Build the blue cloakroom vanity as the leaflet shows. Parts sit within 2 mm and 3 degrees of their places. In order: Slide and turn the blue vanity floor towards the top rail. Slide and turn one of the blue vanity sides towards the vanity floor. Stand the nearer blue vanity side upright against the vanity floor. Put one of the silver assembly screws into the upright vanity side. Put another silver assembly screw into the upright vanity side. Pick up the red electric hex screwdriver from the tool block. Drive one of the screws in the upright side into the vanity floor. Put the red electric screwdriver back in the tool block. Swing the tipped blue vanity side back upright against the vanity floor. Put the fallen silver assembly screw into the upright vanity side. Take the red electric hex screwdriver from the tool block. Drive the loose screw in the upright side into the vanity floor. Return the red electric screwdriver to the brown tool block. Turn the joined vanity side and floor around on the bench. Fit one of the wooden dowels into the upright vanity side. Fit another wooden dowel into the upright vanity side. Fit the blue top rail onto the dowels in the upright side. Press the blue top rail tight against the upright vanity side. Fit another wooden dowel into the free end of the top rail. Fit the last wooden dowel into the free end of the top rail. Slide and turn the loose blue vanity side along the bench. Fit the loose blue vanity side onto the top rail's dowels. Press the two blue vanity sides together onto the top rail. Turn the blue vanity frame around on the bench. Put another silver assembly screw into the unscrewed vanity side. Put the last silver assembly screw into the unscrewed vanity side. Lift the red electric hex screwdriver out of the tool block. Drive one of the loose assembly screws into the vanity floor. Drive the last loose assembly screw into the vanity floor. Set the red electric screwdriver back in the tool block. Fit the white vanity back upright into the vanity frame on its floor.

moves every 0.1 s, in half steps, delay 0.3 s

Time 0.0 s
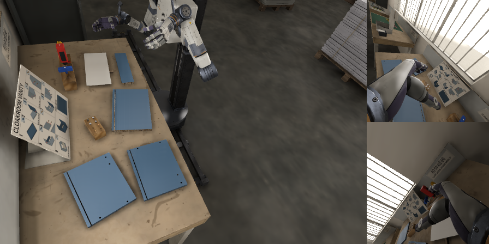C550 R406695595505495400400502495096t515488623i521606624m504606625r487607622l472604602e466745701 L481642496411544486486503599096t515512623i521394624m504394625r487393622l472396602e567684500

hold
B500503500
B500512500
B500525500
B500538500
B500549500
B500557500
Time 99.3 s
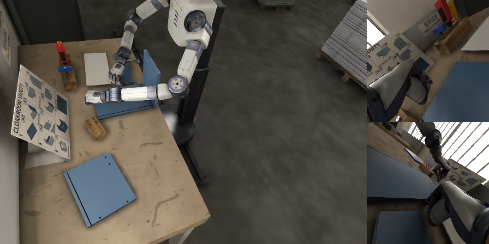C550 R436753524491589456482455413000t521544580i518548625m506544575r490541566l477539560e448699646 L410744473464592513590538477000t521456580i517453624m506456574r490460566l478461560e526686460

L500534500498502501500
L499528503
L500516500
hold
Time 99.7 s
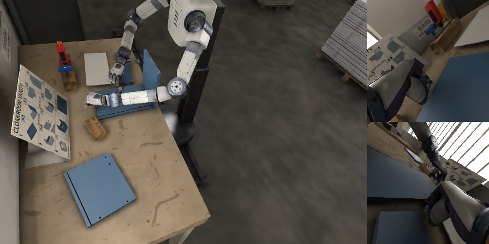C550 R436753524491589456482455413000t521544580i518548625m506544575r490541566l477539560e448699646 L410751474462592513587540471000t521456580i517453624m506456574r490460566l478461560e526692465

hold
hold
L504500502
R503500501 L507500503
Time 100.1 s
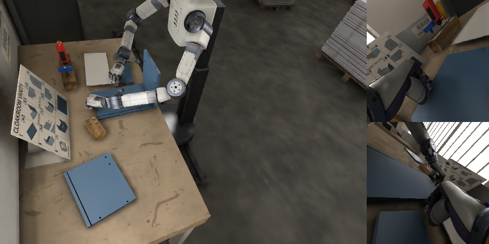C550 R436753524491589456482455413000t521544580i518548625m506544575r490541566l477539560e448699646 L410753474462591513587540471000t521456580i517453624m506456574r490460566l478461560e525693467

R506500501 L510500505
R507500503 L510500505
R507500503 L510500505
R505500504 L508500505
R505500504 L510500505
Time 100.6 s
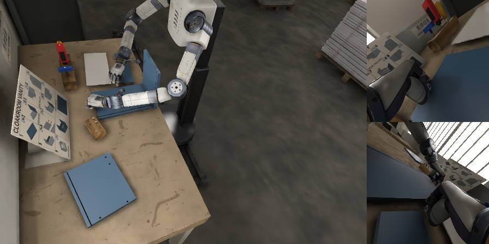C550 R437753524491589456482455413000t521544580i518548625m506544575r490541566l477539560e448700646 L411753475462592513587540471000t521456580i517453624m506456574r490460566l478461560e527693466

R505500504 L511500507
R508498505 L511500507500502500500
R508498505 L511500507i501503499
R507500503
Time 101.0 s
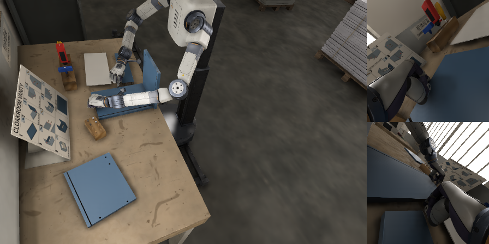C550 R438753524491589456482455413000t521544580i518548625m506544575r490541566l477539560e449700647 L413753475462591512587540471000t521456580i517450625m506456574r490460566l478461560e529693465

L508500505i501504499
R503500501 L500500500
L496500498i500502499
L493500497
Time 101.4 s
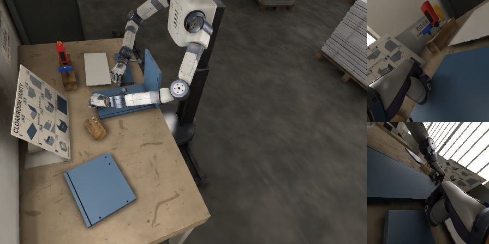C550 R439753525491589456482455413000t521544580i518548625m506544575r490541566l477539560e449701648 L414753476462591513587540471000t521456580i518452625m506456574r490460566l478461560e530693465

hold
Li500499501
Li500498501
Li500499500
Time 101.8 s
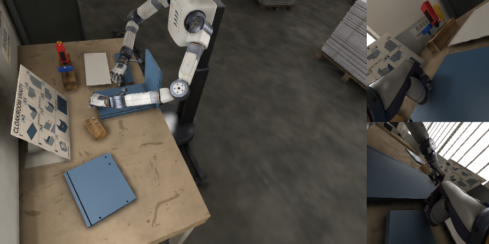C550 R439753525491589456482455413000t521544580i518548625m506544575r490541566l477539560e450701648 L414753476462591513587540471000t521456580i518454624m506456574r490460566l478461560e529693465

Li500499500
hold
hold
hold
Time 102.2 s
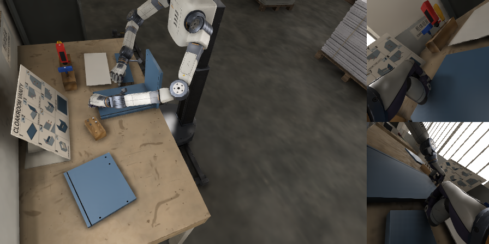C550 R439753525491589456482455413000t521544580i518548625m506544575r490541566l477539560e450701648 L413753476462591513587540471000t521456580i518453624m506456574r490460566l478461560e529693465

hold
R501500497
R500500493
R501500490
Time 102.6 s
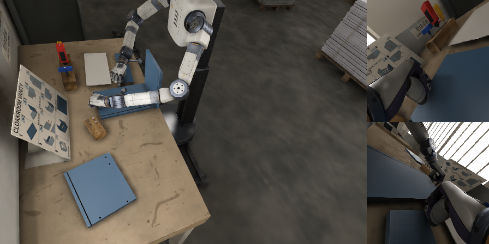C550 R439753525491589456482455413000t521544580i518548625m506544575r490541566l477539560e450701648 L413753476462591513587540471000t521456580i518452624m506456574r490460566l478461560e529693465

R502500489
R504500491
R504500491
R505500492i500501500
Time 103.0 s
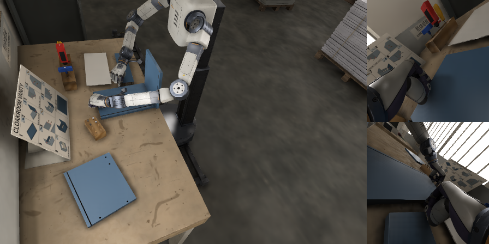C550 R439753523491589456482455413000t521544580i518548625m506544575r490541566l477539560e449701646 L413753476462591513587540471000t521456580i518452624m506456574r490460566l478461560e529693465

R505500492
R503500493i499500500
R503500493i499501501
R502500496
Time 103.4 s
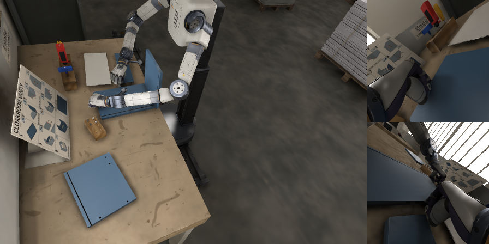C550 R440753522491589456482455413000t521544580i518546623m506544575r490541566l477539560e450702645 L413753476462591513587540471000t521456580i518452624m506456574r490460566l478461560e529693465

R502500496i499503501
Ri499503501
Ri499504501
Ri499504501
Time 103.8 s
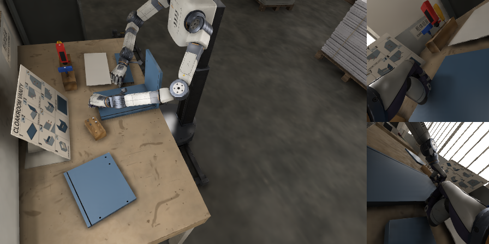C550 R440753521491589456482455413000t521544580i518545624m506544575r490541566l477539560e450702644 L413753476462591513587540471000t521456580i518452624m506456574r490460566l478461560e529693465

hold
Ri499504501
Ri499505501
R502500499i499504501
R501500497i500502501
hold
R501500497
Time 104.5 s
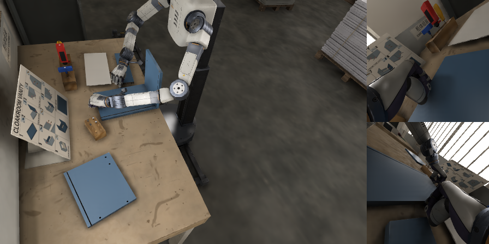C550 R440753521491589456482455413000t521544580i517547624m506544575r490541566l477539560e450702644 L413753476462591513587540471000t521456580i518452624m506456574r490460566l478461560e529693465

hold
Ri499502501
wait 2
R499496503i499502501 L499484498
R496490509e488488507 L498466494e502474477
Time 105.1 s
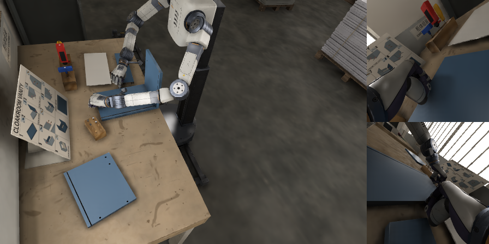C550 R441753521491589456482455413000t521544580i517547624m506544575r490541566l477539560e450702643 L413753476462591513587540471000t521456580i518452624m506456574r490460566l478461560e529693465

R494474513 L504446483
R495458518i500499500 L514438470
R511452524500504500500 L522430460
R530460536500508500500 L525430458
R557474552498512501500 L518452472
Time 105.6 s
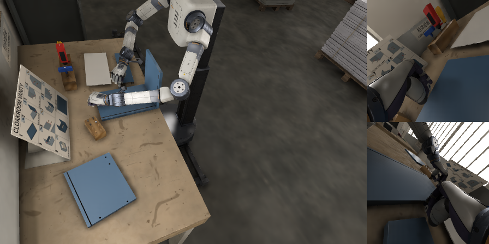C550 R440749522491589455482455413000t521544580i517549625m506544575r490541566l477539560e447699646 L414746474462591513587540471000t521456580i518452624m506456574r490460566l478461560e531687460

R573486563498516501500 L508480490
R583492568498518501500e585548567
R581490565497518499500 L500500500
R566492553498514501500
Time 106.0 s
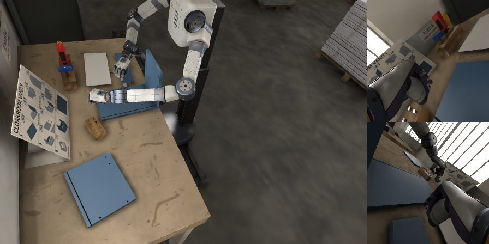C550 R448742530488589456477454414000t521544580i517547624m506544575r490541566l477539560e456704657 L418734467462591513587540471000t521456580i518452624m506456574r490460566l478461560e536682456

R547496537500510500500
R525500520500506500500
hold
R500500500
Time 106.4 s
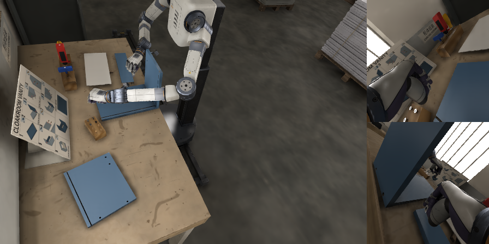C550 R462740542482588456468453418000t521544580i517547624m506544575r490541566l477539560e470710667 L418734467462591513587540471000t521456580i518452624m506456574r490460566l478461560e536682456

hold
hold
hold
Li500502500
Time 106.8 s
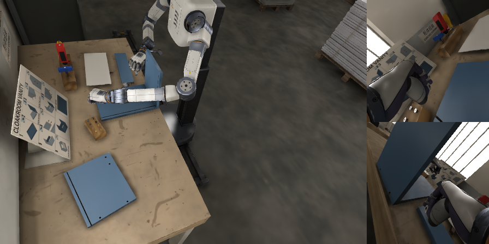C550 R464740544482588457466453419000t521544580i517547624m506544575r490541566l477539560e472711668 L418734467462591513587540471000t521456580i518452624m506456574r490460566l478461560e536682456

Lt500499508i499494502
Lt498508529i497474505
Lt495532542i497454502
Lt495551533i499452497l501500500
Lt496545514i500468495
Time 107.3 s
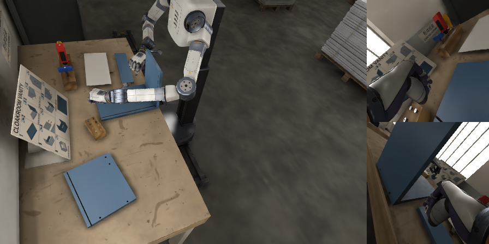C550 R464740544482588457466453419000t521544580i517547624m506544575r490541566l477539560e472711668 L418734467462591513587540471000t521456592i516443627m506456574r490460566l478461560e536682456

Lt499527499
hold
Lt500504499
hold
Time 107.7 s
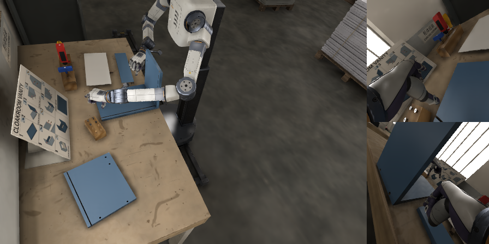C550 R464740544482588457466453419000t521544580i517547624m506544575r490541566l477539560e472711668 L418734467462591513587540471067t515508624i515396624m506456574r490460566l478461560e536682456

hold
L499504479499490491500t500485501i500511501
L499506458498478482500t500484501i500512501
L500508443498472478500t500487498i500512499e480450480
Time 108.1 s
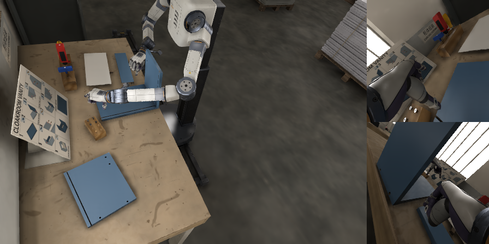C550 R464740544482588457466453419000t521544580i517547624m506544575r490541566l477539560e472711668 L418734467462591513587540471071t515512623i515396624m506456574r490460566l478461560e536682456

L502510444497472476500t500491493i500511489
L501508442497472476500t500489485i501513482
L501508445497472476500t500490485i501511485
L501510445498472478500t501489490i502510493
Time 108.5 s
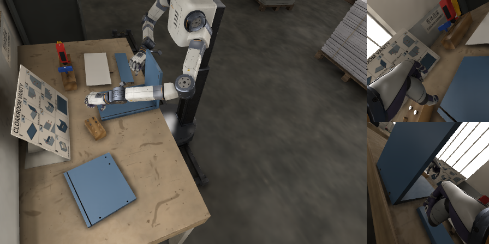C550 R464740544482588457466453419000t521544580i517547624m506544575r490541566l477539560e472711668 L418736457473596506595528485044t516494622i515413622m506456574r490460566l478461560e532674453

L500510448498474478500t501489496i501510499
L500506467498484485500t501490498i501511500
L499502487t501491499i500505500
Lt500496500i500501500
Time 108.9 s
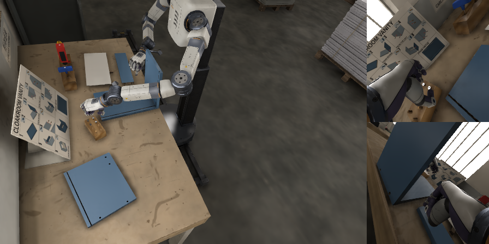C550 R464740544482588457466453419000t521544580i517547624m506544575r490541566l477539560e472711668 L419738446488599500599512503022t516480607i517428608m506456574r490460566l478461560e527670452

Lt500504500i501502499m500500499r500500499l501500499
Lt500502500i500503500m501500500r501500500l501500500
Lt500498500m501500500
L500500500i500501500m500500501r500500501
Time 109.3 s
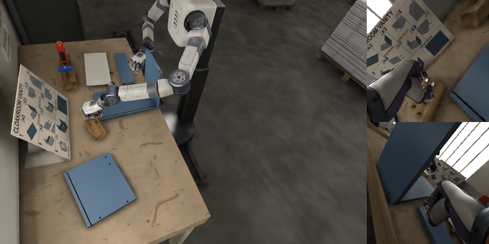C550 R464740544482588457466453419000t521544580i517547624m506544575r490541566l477539560e472711668 L419738444491600499599509506013t517473607i517433608m506456574r490460566l478461559e526670453

Lt500500499i500501499m499500500
L502506499t501498499i501503499m499500499r499500499l500500499
L503520501t500500499i500501500m500500499r500499500l500499500
L503530501t500497499i500503499m500500499r500499499l500500499
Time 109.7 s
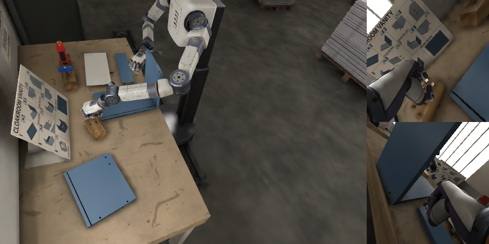C550 R464740544482588457466453419000t521544580i517547624m506544575r490541566l477539560e472711668 L419738444491600499599509506011t517472606i518436608m506457574r490460566l479461560e526670453

L501532502501498502500t500499501i499498501m500500501r500500501l500500501
L500526500t500499501
L500524500
L500516500
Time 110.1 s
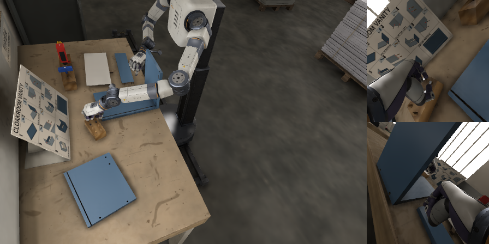C550 R464740544482588457466453419000t521544580i517547624m506544575r490541566l477539560e472711668 L419743444490600500599510506008t517470606i518438607m506457573r490460566l479461559e526672454

L500510500
L500508500
hold
Lt501502502
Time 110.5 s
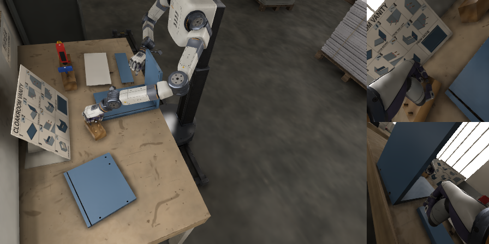C550 R464740544482588456466453419000t521544580i517547624m506544575r490541566l477539560e472711668 L419746444490599500599510507008t517469605i517436608m506457574r490460567l479461560e525674455

hold
hold
L500510500
hold
Lt501502502
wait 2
Lt500496502i501505500
Lt500496501
Li501506500
Li500506500
